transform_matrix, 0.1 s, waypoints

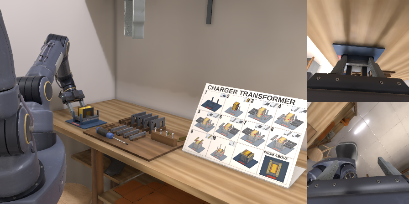R 346 -279 481, 0 0 -100, 0 -100 0, 110. L 202 659 40, 34 -47 -82, 81 59 0, 60. Base. Camera 260 -889 493, 20 95 -25, 98 -20 3
right matrix: 1.000 0.000 -0.001 0.346 0.000 -1.000 0.000 -0.279 -0.001 0.000 -1.000 0.481; gripper: 0.110
left matrix: -0.483 0.807 0.339 0.202 0.659 0.591 -0.466 0.659 -0.576 -0.002 -0.817 0.040; gripper: 0.060
base: 0.000 0.000 0.000

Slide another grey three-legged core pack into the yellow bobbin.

right matrix: 1.000 0.000 -0.001 0.346 0.000 -1.000 0.001 -0.279 -0.001 -0.001 -1.000 0.481
left matrix: -0.484 0.809 0.335 0.202 0.661 0.588 -0.466 0.658 -0.574 -0.004 -0.819 0.039
